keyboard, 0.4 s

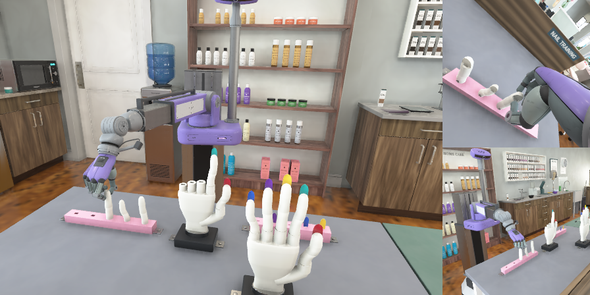R -346 422 728, 1 100 2, -18 2 -98, 7, tips 18 29 104, 18 66 105, 6 36 86, -9 32 78, -18 32 70. Base. Camera 1317, 1 32 95, 100 -3 0

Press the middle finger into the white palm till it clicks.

> f2 x6 index 1 -3 -1
